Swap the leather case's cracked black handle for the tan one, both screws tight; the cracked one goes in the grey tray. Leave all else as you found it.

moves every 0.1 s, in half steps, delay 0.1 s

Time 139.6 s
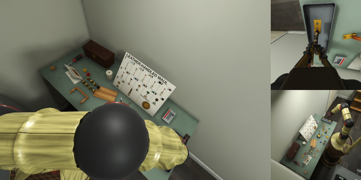C560 R586698264539592511427523564013e495552258

hold
R499496499
hold
R499502496
R497508494
R497518492
R501524490
R498534490
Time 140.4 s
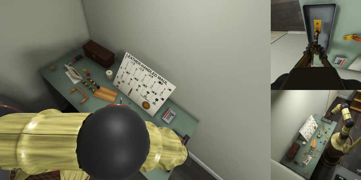C560 R586701263538592511427523564013e496555257

R500534492
R497530494
R497522497
R496514499
R497510500
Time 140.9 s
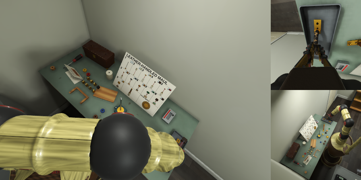C560 R586709262538592511427523564013e498561257

R499504499
R496504499
hold
hold
R496504499500500500513
hold
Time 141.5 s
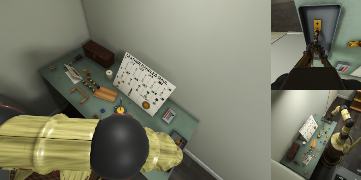C560 R587710262539591511427523564013e497562257

hold
hold
hold
R499496499
hold
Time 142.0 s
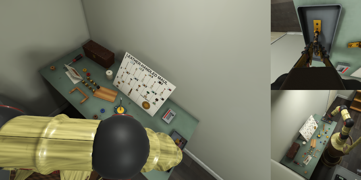C560 R586712262539591511427523564026e497563257

R494488497
R491482497
R487468499
R479460502
R469452514500498500500
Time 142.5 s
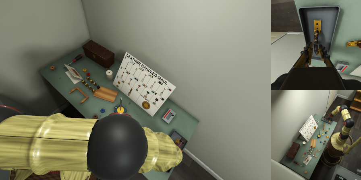C560 R585707262539591511427523564026e494558257

R459454527500494503500
R454464541497484506500
R455480546494472511500
R462494541493454516500
R472502531493440518500
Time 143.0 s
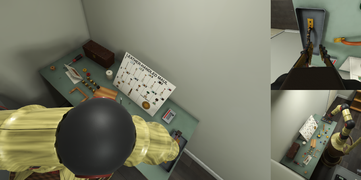C560 R575699271533593514418522553026e491549261

R478506523495430520500
R480504517497426520500
R483504514499424518500
R485506513502424518500
R485508513506424517500
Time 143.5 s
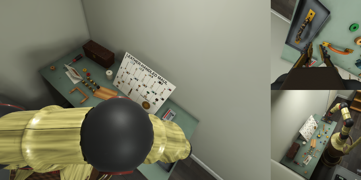C560 R570701276506597522400508494026e500553260

R486510511511426517500
R487512510516428515500
R489516509516432515500
R486522509514442511500
R487526510511456508500
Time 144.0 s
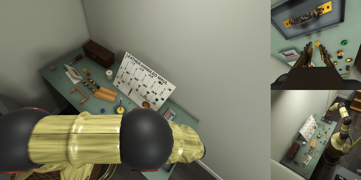C560 R567705279477594526423499437026e512565260

R486528509509472506500
R489524506506486503500
R490518504
R494510503
R496504501
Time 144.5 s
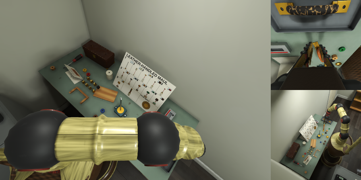C560 R565712281469591527435500424026e516570261

hold
hold
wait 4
R494496500
hold
hold
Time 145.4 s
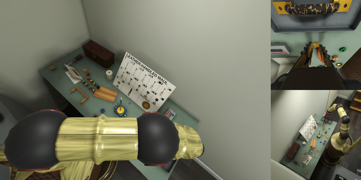C560 R564712281469591527435500424026e515570261

hold
R497498500500500500492
R497500500
R493504501
R493506501
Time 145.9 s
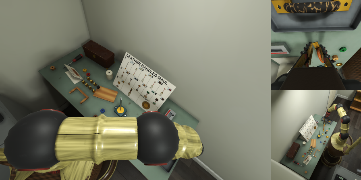C560 R564713281469591526435500424025e515571261

R492508503
R492508503
R492508503
R493506501
R494504500
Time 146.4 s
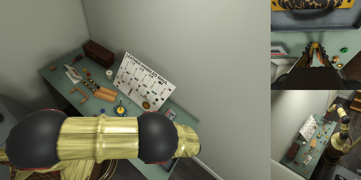C560 R562716282469591526435500424018e516572262

hold
R497500500
Re484520502
hold
hold
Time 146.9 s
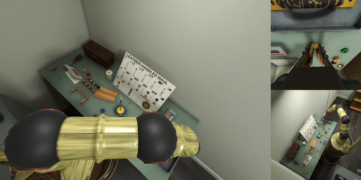C560 R562716283469591527435500424018e515573262

hold
hold
R499496499500500500490
hold
hold
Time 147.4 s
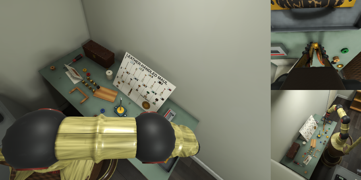C560 R562716283469591526435500424018e515573262

hold
hold
hold
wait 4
R497496500499500496500
R497496500496500493500
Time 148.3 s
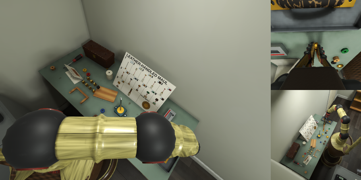C560 R562716283469591526435500424010e514573262

R494496500490502487500
R493496501486502486500
R492494503484502482500
R494494503483504480500
R493496501483504480500
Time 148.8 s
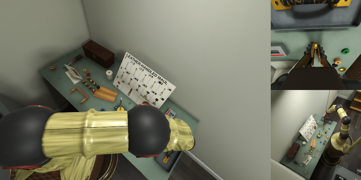C560 R561716283481597517434500425010e508566266

R494496503481504482500
R493498501481504482500
R494496503480502480500
R494496503480502480500
R492498503481504482500
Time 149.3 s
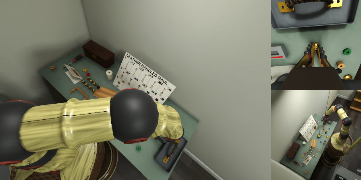C560 R561716284496600504432500427010e502562272

R493498501483504480500
R494498503484502482500
R494498503484502485500
R494498503486502486500
R499498501489502489500
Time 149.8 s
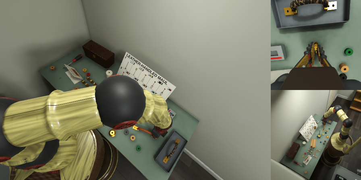C560 R559716285513598487430500429010e494560279

R497498500493502493500
hold
R499498499499500499500
R499496499
hold
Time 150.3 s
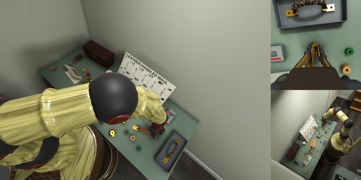C560 R560716286517597483429500430010e493561280

hold
R499496499
hold
hold
R499496499500500500508
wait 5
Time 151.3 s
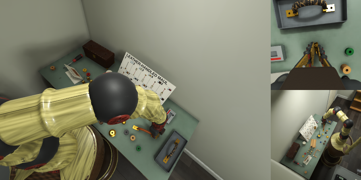C560 R559716286517597483429500430014e493561280

R499494499
R499488499
R499476499
R496462499
R493450499503498500500
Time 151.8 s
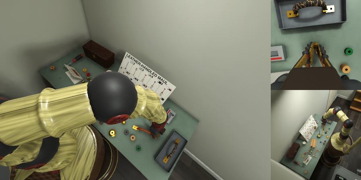C560 R560714286517597483429500430018e491559279

R489442500509494503500
R482440499516486504500
R473444499524478507500e471452463
R465456499530474507500e471462458
R463468500531472505500e473476459
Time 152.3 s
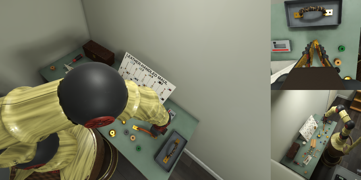C560 R555700286515599497437507422018e483547272

R462478502531472505500
R459492502534470505500
R458498503537470502500
R460510506533474501500
R469516506525480500500
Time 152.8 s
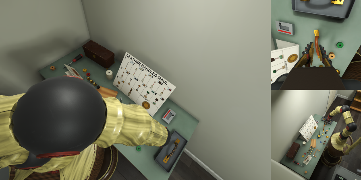C560 R545698286509596527457528414018e477548262

R482518507516488498500
R490516504508494500500
R494508503
hold
R499498499
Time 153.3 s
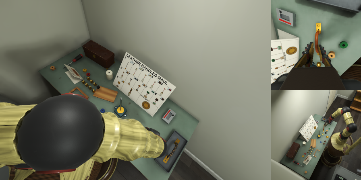C560 R542702288506593537464537414018e477552261

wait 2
R499498499500500500518
R497500500
R497504500
R499508501
R499512504
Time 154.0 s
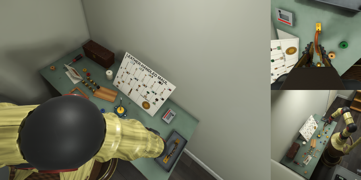C560 R542703288506593537464537414019e478553261

R499516507
R499520507
R499524507
R499522507
R499520507
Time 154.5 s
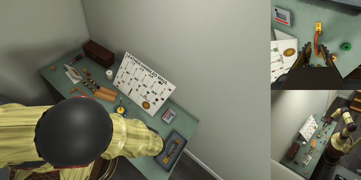C560 R542709290506593537464536414036e481557262

R500512506
R499508504
hold
hold
hold
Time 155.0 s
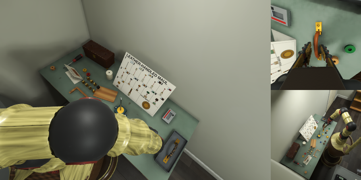C560 R543712291506593537464537414036e483559263

hold
R499496499500500500464
hold
hold
hold
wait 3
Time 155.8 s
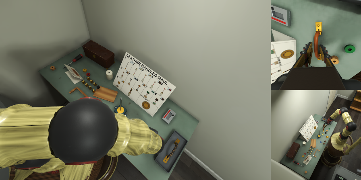C560 R543712291506593537464536414020e483559263

hold
hold
hold
hold
hold
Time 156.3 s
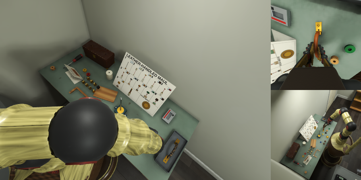C560 R543712291506593537464536414013e483559263

hold
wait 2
R499492499
R499488499
R497482500
R497470500e483484503
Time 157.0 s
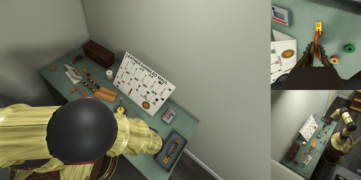C560 R543710291506593537464536414013e482558263

R496452501e473476499
R496430504497500500500
R493412510496500501500
R492398520496500504500
R486390528496500504500
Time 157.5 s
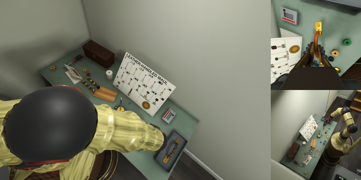C560 R542693294506594535463534414013e472546264

R483388540496500504500
R478390548496502504500
R474396558494502506500
R471402567494502506500
R467410574494500506500
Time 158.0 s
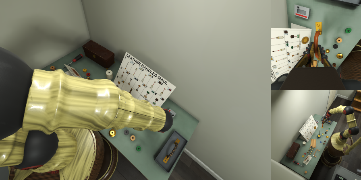C560 R537669305504595530461529413013e460534266

R464416580496500504500
R460424584494502503500
R457430589494502503500
R453436594496502504500
R451442595496502504500
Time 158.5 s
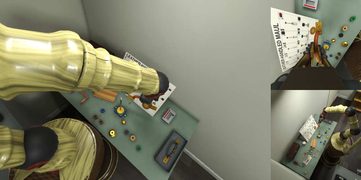C560 R527649328503597524459523412013e447525270

R450448597497502503500
R450452599499502501500e492496520
R446458601499502501500e495498523
R443460601499504501500e499500527
R443466601499504501500e502500533
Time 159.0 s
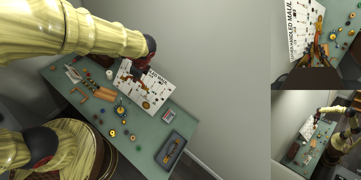C560 R514638353503598520456519412013e445523274

R443470601e505504535
R442474602500502500500
R439476602501502499500
R437480601503504500500
R436484600504504499500
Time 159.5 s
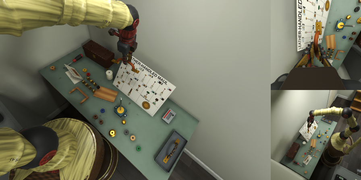C560 R499632379504598518454518413013e445524284

R436488600
R434492601504502499500
R433496600507502499500
R433500597507502499500
R432504595507504499500
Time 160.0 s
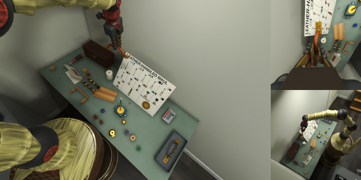C560 R483631405507598521452522415013e444526297

R432508595507504499500
R430514594508502497500
R429520593508502497500
R429528590508502497500
R432536587510502498500
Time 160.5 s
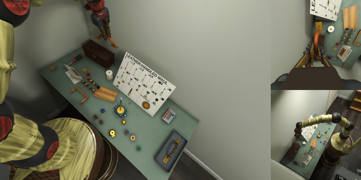C560 R465636429510596525450527418013e440533313

R434546581510502498500
R437556576510502498500
R440568567510502498500
R447578557
R457590544508500500500
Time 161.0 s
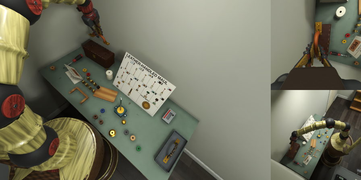C560 R448651448512594531449533420013e434544329

R469596534508502500500
R478596520507502499500
R489584511
R494564503
R500546500503500500500
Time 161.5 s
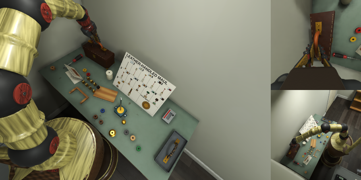C560 R443674454513593534449536422013e432556338

R501524499
R501512496
hold
R501500496
R501498499
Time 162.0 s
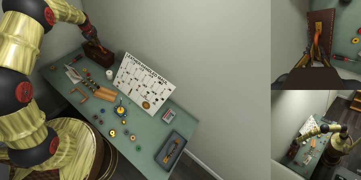C560 R443678454514593535449537422013e432558339

hold
hold
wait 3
R504496496
R506496494
hold
